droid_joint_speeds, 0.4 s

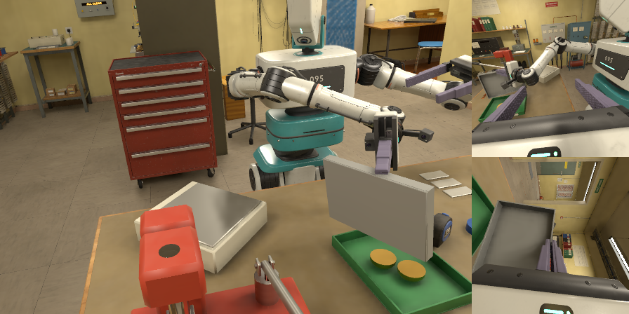R joints 104 -5 -118 61 -148 91 24, 733 -108 1109, 82 -57 -6, -2 -14 99, 4. L joints 58 54 -22 90 -44 90 -46, 441 189 1169, -6 -96 -26, -100 4 6, 128. Torso joints 314. Camera 1331 -508 1475, -89 16 -42, 21 98 -7

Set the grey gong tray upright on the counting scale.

[0.19, 0.31, 0.24, 0.16, 0.27, 0.20, 0.32, 1.00, 0.00, 0.00, 0.00, 0.00, 0.00, 0.00, 0.00, 0.00, 0.002]
